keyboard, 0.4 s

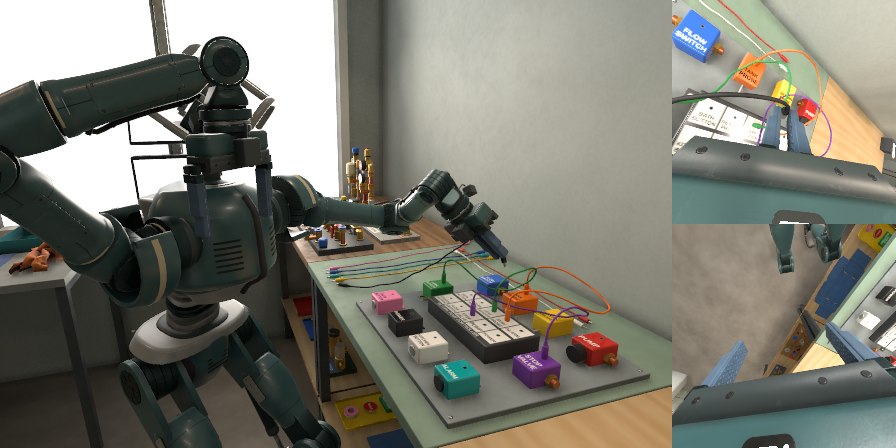R -149 152 591, 0 100 0, 55 0 83, 110. L 357 330 901, 69 72 -9, 40 -47 -79, 10. Base. Camera 519, -1 27 96, 100 3 0

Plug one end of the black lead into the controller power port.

L> a39 f18 s100 i21 e27 l4 x10
